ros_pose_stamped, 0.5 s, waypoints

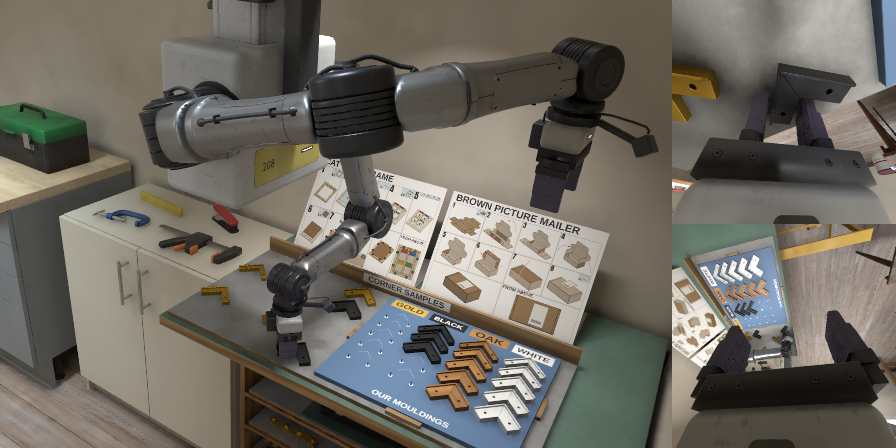R 584 -35 589, 0 0 -100, 0 -100 0, 94. L 69 44 28, 0 0 -100, 71 -71 0, 36. Base. Camera 732 -906 902, -46 78 -43, 84 53 7
right_pose: {position: {x: 0.5836, y: -0.0355, z: 0.5886}, orientation: {x: 1.000, y: 0.000, z: 0.000, w: 0.000}}
right_gripper: {position: 0.0940}
left_pose: {position: {x: 0.0692, y: 0.0437, z: 0.0283}, orientation: {x: 0.924, y: 0.383, z: 0.001, w: 0.001}}
left_gripper: {position: 0.0362}
base: {forward: 0.0000, left: 0.0000, turn_left: 0.000}

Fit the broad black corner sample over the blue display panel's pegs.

right_pose: {position: {x: 0.5836, y: -0.0354, z: 0.5885}, orientation: {x: 1.000, y: 0.000, z: 0.000, w: 0.000}}
left_pose: {position: {x: 0.0691, y: 0.0436, z: 0.0276}, orientation: {x: 0.922, y: 0.386, z: -0.003, w: -0.001}}
left_gripper: {position: 0.0021}
base: {forward: -0.0003, left: 0.0000, turn_left: 0.000}
